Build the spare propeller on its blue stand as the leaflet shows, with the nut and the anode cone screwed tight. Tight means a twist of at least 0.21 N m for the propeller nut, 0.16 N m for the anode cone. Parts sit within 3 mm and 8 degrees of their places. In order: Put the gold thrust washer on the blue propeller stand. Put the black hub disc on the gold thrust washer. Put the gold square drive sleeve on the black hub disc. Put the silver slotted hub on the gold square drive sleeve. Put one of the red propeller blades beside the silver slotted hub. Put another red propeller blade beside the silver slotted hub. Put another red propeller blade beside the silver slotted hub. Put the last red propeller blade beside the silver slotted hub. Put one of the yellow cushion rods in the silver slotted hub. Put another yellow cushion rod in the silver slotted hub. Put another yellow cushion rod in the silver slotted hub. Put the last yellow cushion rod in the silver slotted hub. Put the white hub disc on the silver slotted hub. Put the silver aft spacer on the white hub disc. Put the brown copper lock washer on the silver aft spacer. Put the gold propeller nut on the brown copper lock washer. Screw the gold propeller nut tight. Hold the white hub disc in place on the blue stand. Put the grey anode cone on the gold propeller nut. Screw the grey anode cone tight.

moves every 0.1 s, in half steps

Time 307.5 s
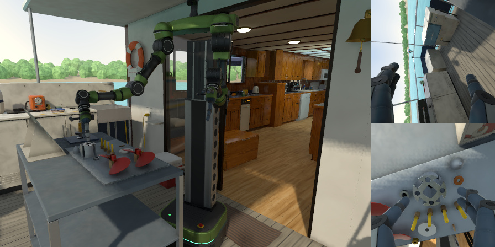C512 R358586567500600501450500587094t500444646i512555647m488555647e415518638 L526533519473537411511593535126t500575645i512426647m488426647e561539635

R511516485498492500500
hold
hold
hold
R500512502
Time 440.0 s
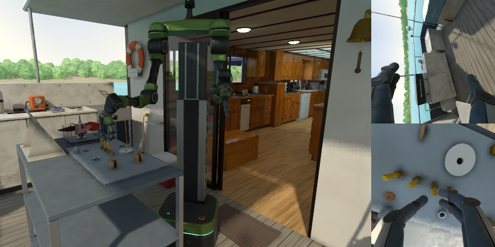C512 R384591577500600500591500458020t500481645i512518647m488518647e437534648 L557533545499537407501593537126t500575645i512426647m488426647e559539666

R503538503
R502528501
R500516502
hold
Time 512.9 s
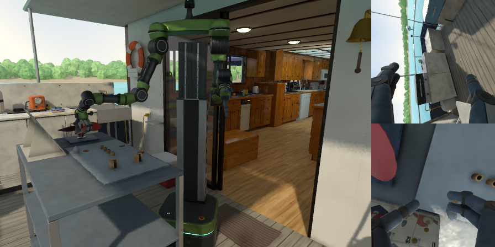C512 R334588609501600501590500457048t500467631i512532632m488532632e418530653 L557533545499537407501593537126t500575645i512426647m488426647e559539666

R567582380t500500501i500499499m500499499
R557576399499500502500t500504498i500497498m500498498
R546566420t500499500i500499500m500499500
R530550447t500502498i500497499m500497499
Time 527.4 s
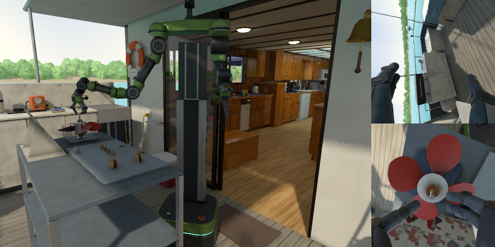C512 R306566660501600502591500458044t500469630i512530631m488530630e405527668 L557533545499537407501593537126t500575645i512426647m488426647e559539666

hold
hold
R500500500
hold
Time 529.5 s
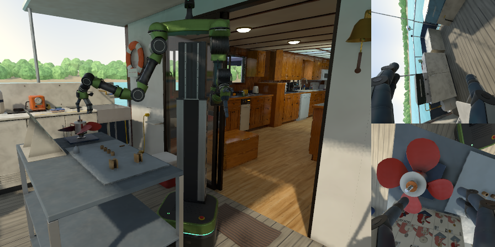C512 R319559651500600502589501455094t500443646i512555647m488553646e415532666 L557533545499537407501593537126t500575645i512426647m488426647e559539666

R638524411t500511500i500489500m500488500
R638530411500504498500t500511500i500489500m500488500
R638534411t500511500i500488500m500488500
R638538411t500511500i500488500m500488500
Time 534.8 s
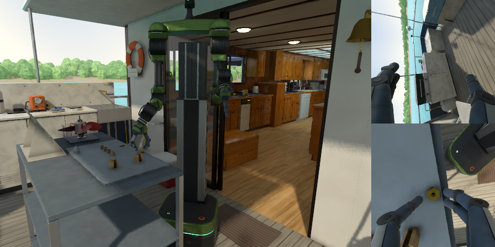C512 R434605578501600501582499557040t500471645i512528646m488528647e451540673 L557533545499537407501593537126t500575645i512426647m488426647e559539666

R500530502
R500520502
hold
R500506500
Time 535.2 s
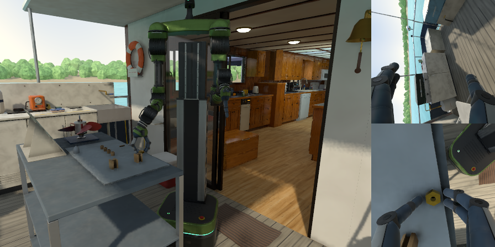C512 R434609578501600500582499557040t500471645i512528646m488528647e451540673 L557533545499537407501593537126t500575645i512426647m488426647e559539666

hold
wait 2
Rt500505500i500496500m500495500
hold
Ri500496500m500495500
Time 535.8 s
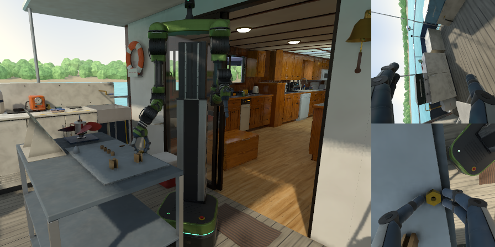C512 R434609577501600500582500557033t500475645i512525646m488524647e451540673 L557533545499537407501593537126t500575645i512426647m488426647e559539666

Rt500505500i500496500m500495500
Rt500505500i500496500m500495500
Rt500505500i500496500m500495500
Rt500505500i500496500m500495500
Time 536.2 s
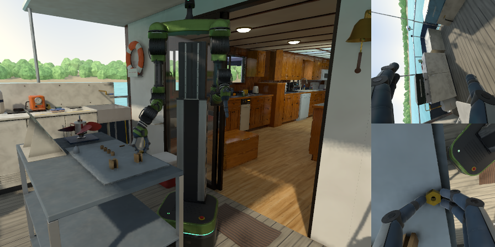C512 R434609577501600500582500557025t500479646i512521646m488520647e451540673 L557533545499537407501593537126t500575645i512426647m488426647e559539666

Rt500499500i500496500m500500499
Rt500503499i500499500m500498499
Rt500507498i500497499m500495498
Rt500511496i500495498m500492498
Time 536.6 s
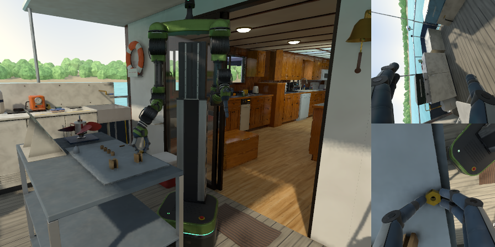C512 R434609578501600500582499557024t500479645i512521647m488519646e451540673 L557533545499537407501593537126t500575645i512426647m488426647e559539666

Ri500494498
Ri500493498m500492498
Ri500492498
R500498502m500493498
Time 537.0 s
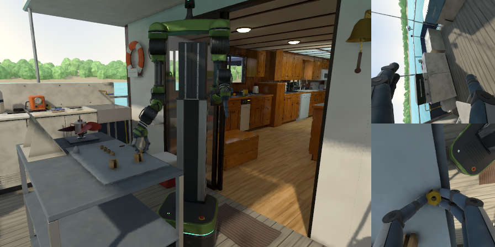C512 R434609578501600500582499557021t500481645i512521646m488518646e451540673 L557533545499537407501593537126t500575645i512426647m488426647e559539666

R500492502t500508498
R500482502t500505499i500494498m500496499
R500468500m500498499
R500462500
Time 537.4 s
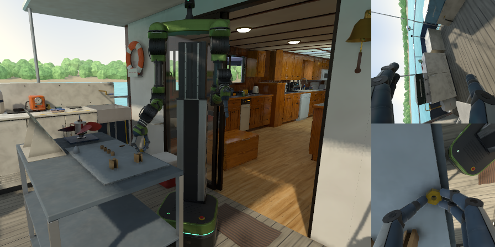C512 R434606578501600500582499557021t500481645i512521646m488517646e451540673 L557533545499537407501593537126t500575645i512426647m488426647e559539666

R498464500t500506498
R499476502t500507498i500493498m500497499
Rt500508498i500492498m500496499
Rm500495499
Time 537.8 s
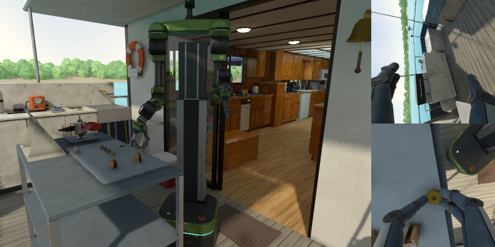C512 R434602578501600500582499557020t500482645i512521646m488517646e451540674 L557533545499537407501593537126t500575645i512426647m488426647e559539666

Rt500508497i500491497
hold
hold
R491492506500502500500
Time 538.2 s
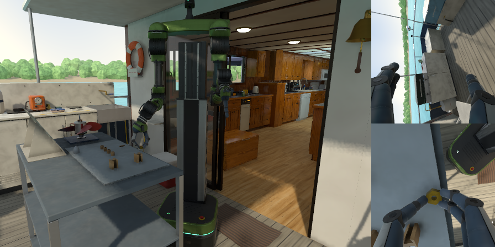C512 R434602578501600500582499557020t500482645i512521646m488517646e451540674 L557533545499537407501593537126t500575645i512426647m488426647e559539666

R477480516500506500500
R449466536500512500500
R421456555500518500500
R394450570500526500500
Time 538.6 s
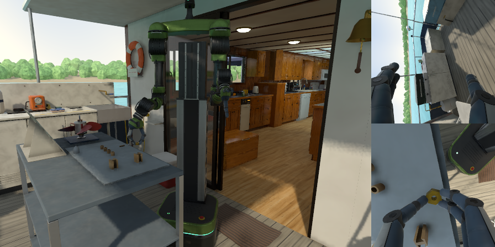C512 R425596583501600500586499551020t500482645i512521646m488516646e451540677 L557533545499537407501593537126t500575645i512426647m488426647e559539666

R380450582502530500500
R373450586502534501500
R372454588502536501500
R370454589500536502500
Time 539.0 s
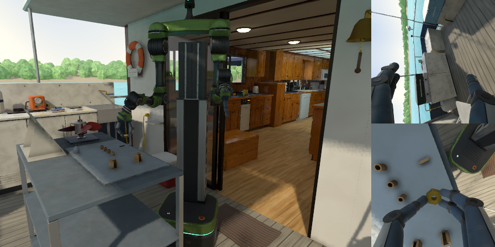C512 R407589595502600500593499537020t500482645i512521646m488516646e453540682 L557533545499537407501593537126t500575645i512426647m488426647e559539666

R370456589500536502500
R368456589500536502500
R368456589502536501500
R368458589502534501500
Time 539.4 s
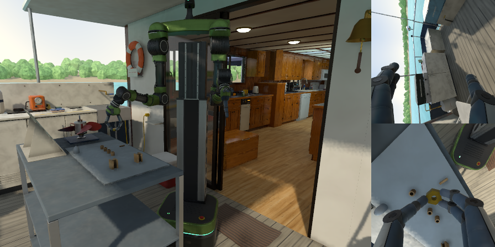C512 R385581609502600499598498517020t500482645i512521646m488516646e453540680 L557533545499537407501593537126t500575645i512426647m488426647e559539666

R365458588502532501500
R366460590502530501500
R366460590500530502500
R366460590500528502500
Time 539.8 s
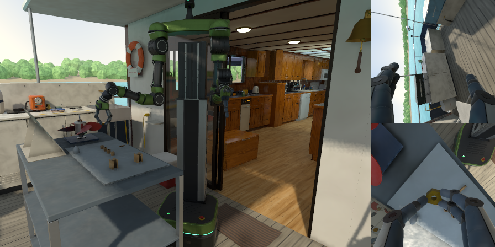C512 R361574625502600499600498498020t500482645i512521646m488516646e447539674 L557533545499537407501593537126t500575645i512426647m488426647e559539666

R364462590500526502500
R365462592502522501500
R363464593502520501500
R363464593502518501500
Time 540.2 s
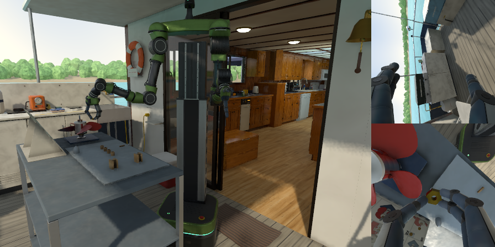C512 R338568639502600499599498485020t500482645i512521646m488516646e433538669 L557533545499537407501593537126t500575645i512426647m488426647e559539666

R364466590500516502500
R368468589500514502500
R373474586500512502500
R389480576500510502500
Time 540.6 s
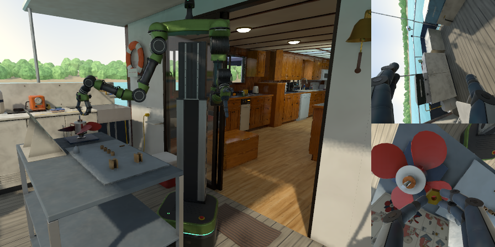C512 R316563653502600499597498477020t500482645i512521646m488516646e415532668 L557533545499537407501593537126t500575645i512426647m488426647e559539666

R409488562500508502500
R437496545
R462504528t500507498i500490497
R481504515
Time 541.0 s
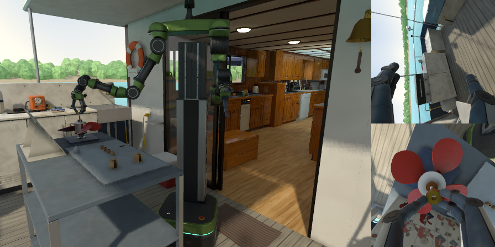C512 R306562660502600499597498474020t500482645i512521646m488516646e405527670 L557533546499537407501593537126t500575645i512426647m488426647e559539666

hold
hold
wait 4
R504500501
hold
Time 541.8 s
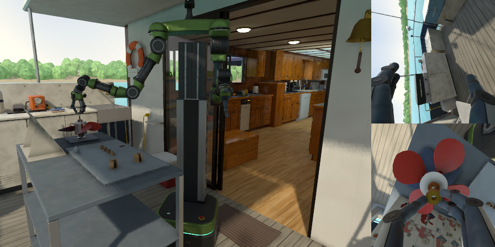C512 R305562660501600499597499474020t500481645i512521646m488516646e404527670 L557533545499537407501593537126t500575645i512426647m488426647e559539666

hold
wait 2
R500504500502502500500
R500508500
R500510500
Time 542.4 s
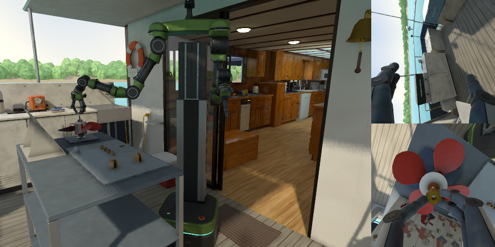C512 R305563660501600500596499474020t500481645i512521646m488516646e404527670 L557533545499537407501593537126t500575645i512426647m488426647e559539666

R502510500
R502508500
R502508500
R502508501
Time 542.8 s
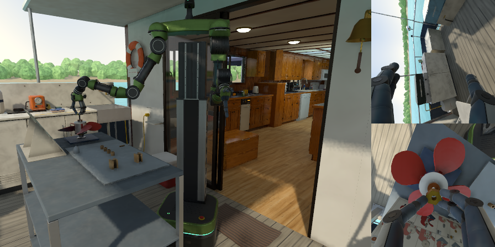C512 R305564660501600500596499473020t500481645i512521646m488516646e404527670 L557533545499537407501593537126t500575645i512426647m488426647e559539666

hold
R502506501
R500506500
R500508500
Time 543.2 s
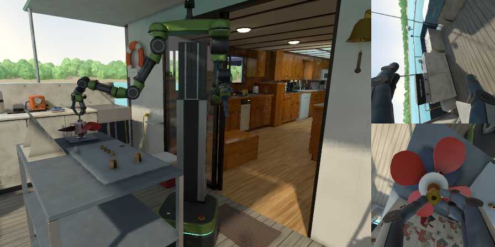C512 R305565660501600500596499473020t500481645i512521646m488516646e405527670 L557533545499537407501593537126t500575645i512426647m488426647e559539666

R502512500
R502514501
R502514501
R502514501
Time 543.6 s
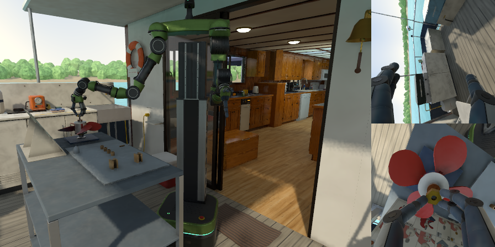C512 R305567660501600500596499473020t500481645i512521646m488516646e405527670 L557533545499537407501593537126t500575645i512426647m488426647e559539666

R502514501
R502516501t500507498i500490496m500497499
R500514502
R500514502
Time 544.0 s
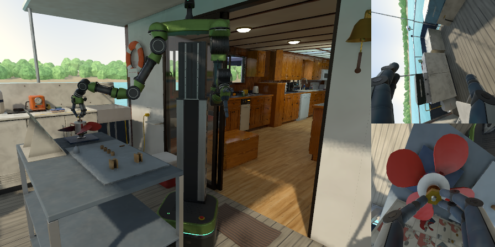C512 R305569660501600500596499473020t500481645i512520646m488516646e405527670 L557533545499537407501593537126t500575645i512426647m488426647e559539666

R502514501
hold
R502506500
hold
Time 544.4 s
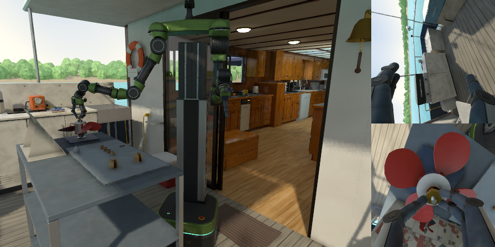C512 R305571660501600500596499473020t500481645i512520646m488516646e406528670 L557533545499537407501593537126t500575645i512426647m488426647e559539666

hold
hold
R500500502500514500500
R500500502500530500500
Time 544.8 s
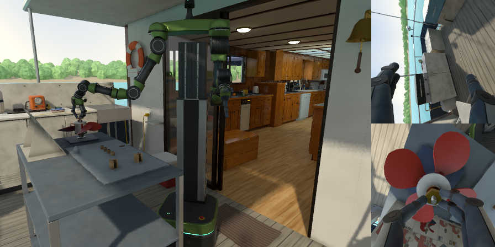C512 R305571660501600500596499472020t500481645i512520646m488516646e406528670 L557533545499537407501593537126t500575645i512426647m488426647e559539666

R500500502500544500500
R500500502500548500500
R500500502500550500500
R501500504500550500500
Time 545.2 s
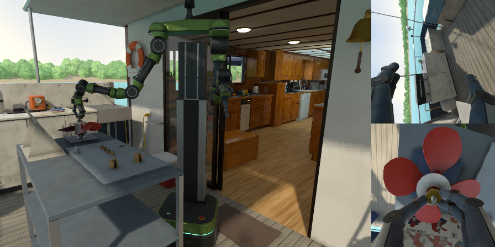C512 R305571660501600500586499449020t500481645i512520646m488516646e403526668 L557533545499537407501593537126t500575645i512426647m488426647e559539666

R501500504500550500500
R501500504502548500500
R501500504502548500500
R503500503502546500500
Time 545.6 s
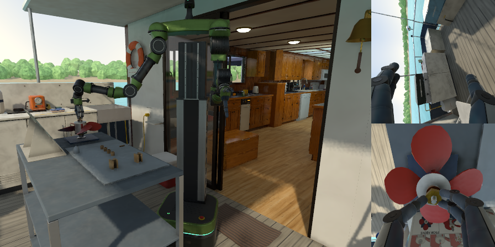C512 R305571661501600500566499425020t500481645i512520646m488516646e400524666 L557533545499537407501593537126t500575645i512426647m488426647e559539666

R502500501500534500500
R502500501
hold
hold
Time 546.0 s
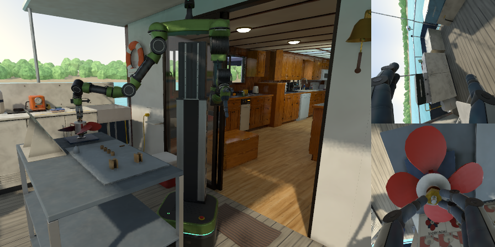C512 R305571661501600500557499418021t500480645i512521646m488516646e398523666 L557533545499537407501593537126t500575645i512426647m488426647e559539666

hold
Rt500504499i500495499m500499500
Rt500501500i500499500m500499500
Rt500498500i500502500m500502500
Rt500497500i500503500m500503500
Rt500496500i500504500m500504500
Rt500492500i500508500m500511500
Rt500484500i500516500m500518500
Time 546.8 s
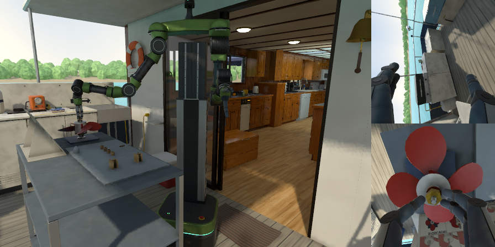C512 R305571661501600500557499418030t500476646i512525646m488521646e398523666 L557533545499537407501593537126t500575645i512426647m488426647e559539666

Rt500478500i500523500m500524500
Rt500474500i500527501m500527500
Rt500472500i500526500m500529500
Rt500475500i500529500m500524500
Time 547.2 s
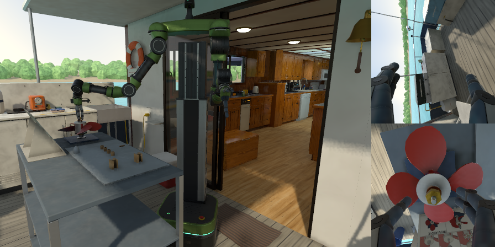C512 R305571661501600500557499418095t500444646i512557647m488555647e398523666 L557533545499537407501593537126t500575645i512426647m488426647e559539666

Rt500480500m500523499
Rm500515499
Rt500492499
Ri500501500m500503500
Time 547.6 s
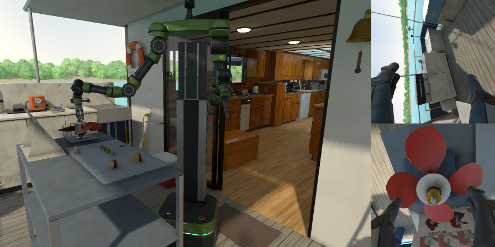C512 R305571661501600500557499418126t500427646i512574647m488574646e398523665 L557533545499537407501593537126t500575645i512426647m488426647e559539666

hold
R508502492
R521502476500500502500t500499500
R538504455
R552506437
